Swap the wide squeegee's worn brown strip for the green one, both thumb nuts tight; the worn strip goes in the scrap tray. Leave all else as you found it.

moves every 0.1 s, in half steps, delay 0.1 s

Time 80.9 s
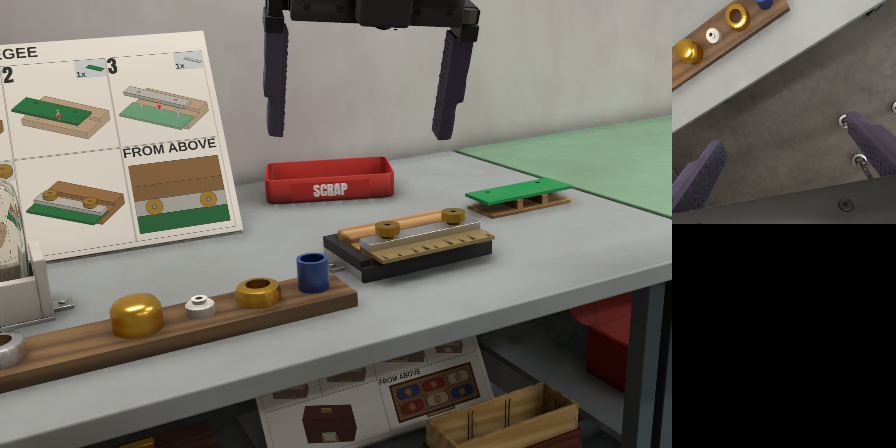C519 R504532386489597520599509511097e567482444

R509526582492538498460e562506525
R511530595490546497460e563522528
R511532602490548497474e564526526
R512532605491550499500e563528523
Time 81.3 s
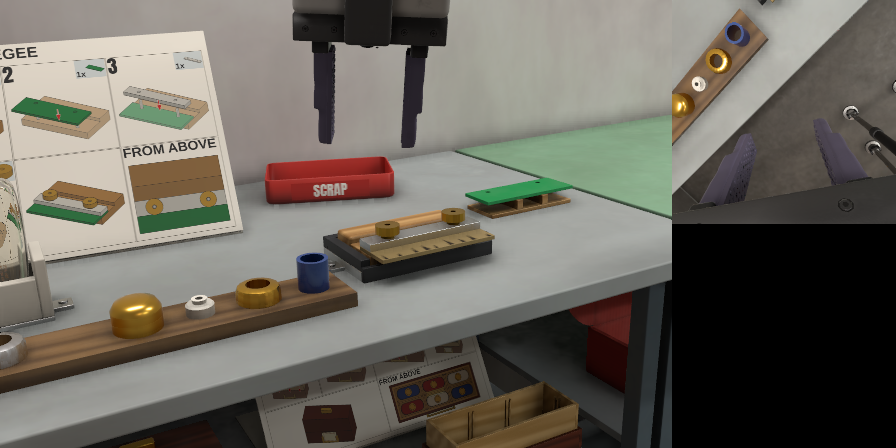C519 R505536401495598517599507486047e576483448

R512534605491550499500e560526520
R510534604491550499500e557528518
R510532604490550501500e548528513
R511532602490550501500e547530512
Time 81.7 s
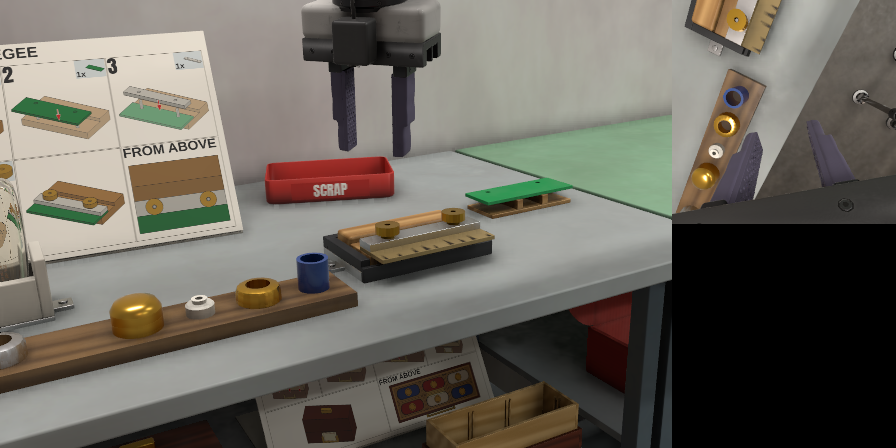C519 R508543422501599511588505453042e588489452

R510532604492548502500
R509532603491548504500
R507530597492546505500
R508528588492544505500
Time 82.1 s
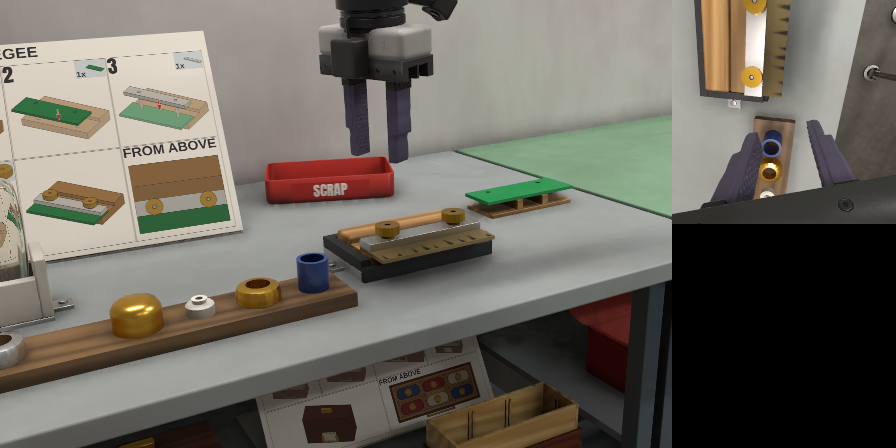C519 R510550445501600503564501423042e598496454

R506522569496534502500
R505514547496522502500
R500508523499510502500
hold
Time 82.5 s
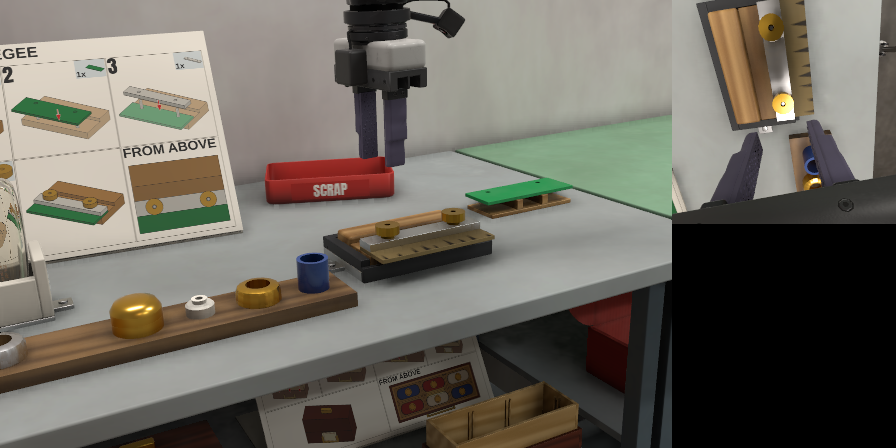C519 R511553455500600499550500413042e600498454

R499500502
hold
hold
R501508498
R501518498
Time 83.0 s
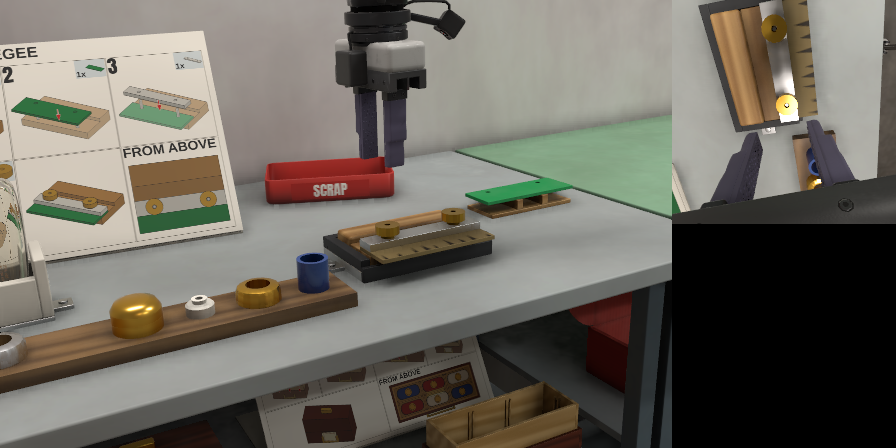C519 R510554455500600500550500413042e601498454

R503536499
R504550500
R505566499
R507574497e508544502
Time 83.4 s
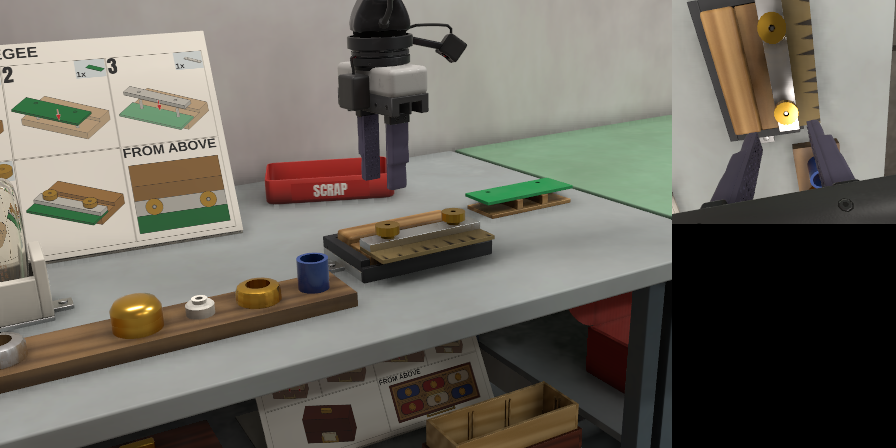C519 R511563455500600500550500413042e602503455

R503566499
R502550501
R500528500
R500516500
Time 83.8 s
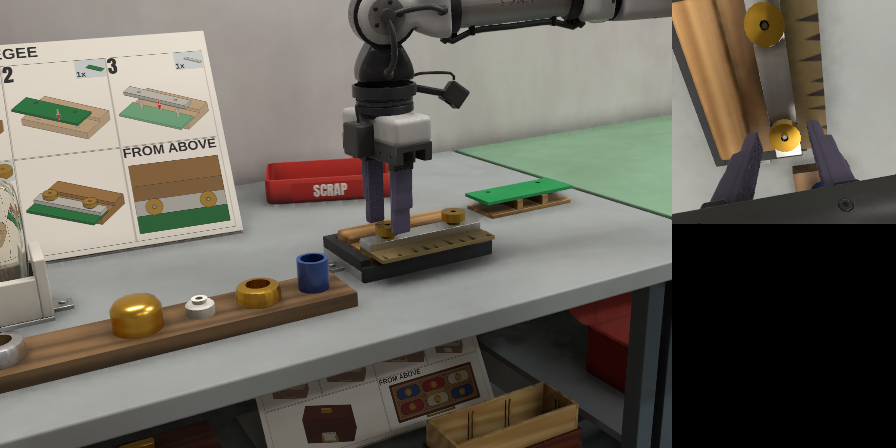C519 R512573455500600500550500413042e602508455

hold
hold
hold
R500500500500500500474
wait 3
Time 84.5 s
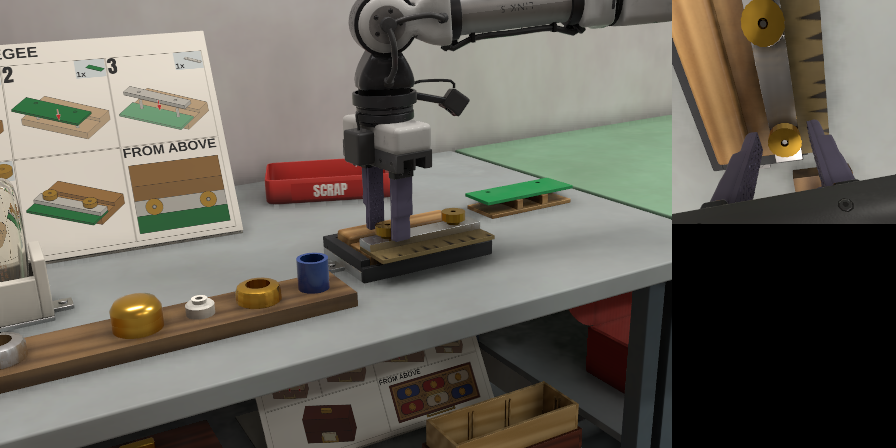C519 R512575455500600500550500413042e602509455

hold
hold
hold
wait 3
R500500500500454500500
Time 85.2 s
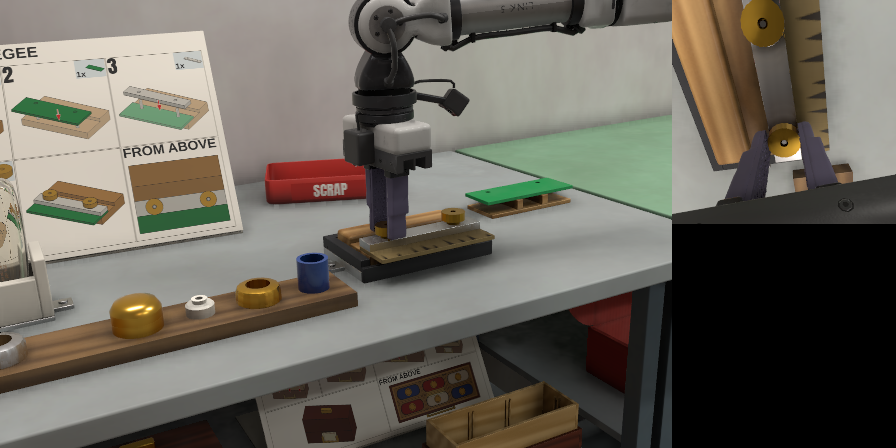C519 R512575455500600500550500413027e602509455

R500500500500408500500
R500500500500380500500
R501500498500378500500
R501500498500378500500
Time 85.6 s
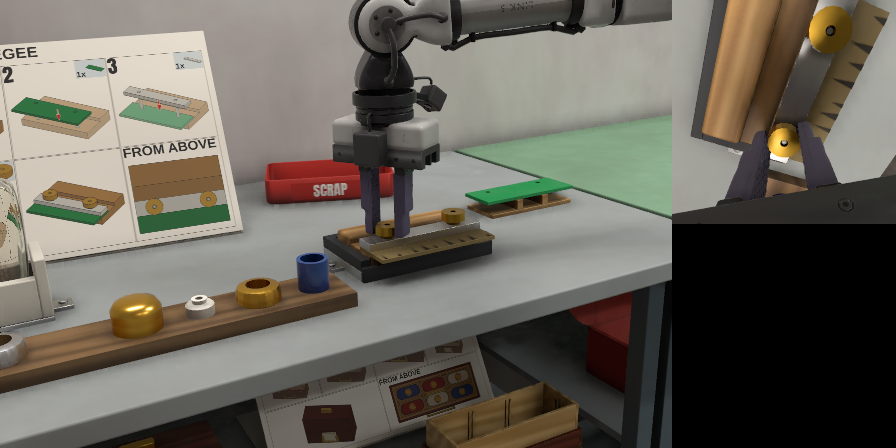C519 R512575455500600500594500467027e602509455

R500500500501378498500
R500500500501378498500
R500500500500378500500
R502500501500378500500
